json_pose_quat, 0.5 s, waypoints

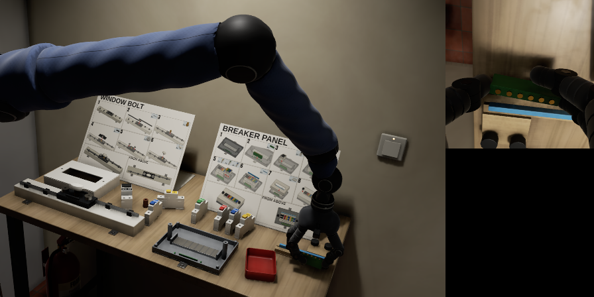R 66 -1041 45, 7 -4 -100, 44 90 -1, 56, tips 0 -41 176, 15 20 174, -15 53 178. Base. Camera -966 -582 829, 90 -15 -40, -12 -99 9
{"arm": {"position": [0.066, -1.041, 0.045], "rotation": [0.040, 0.226, 0.973, -0.012], "gripper": 0.056, "thumb": [0.000, -0.041, 0.176], "index": [0.015, 0.020, 0.174], "middle": [-0.015, 0.053, 0.178]}, "base": [0.000, 0.000, 0.000]}

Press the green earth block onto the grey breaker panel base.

{"arm": {"position": [0.051, -0.967, 0.112], "rotation": [0.039, -0.051, 0.998, 0.003], "gripper": 0.041, "thumb": [0.000, -0.018, 0.170], "middle": [-0.015, 0.019, 0.173]}}
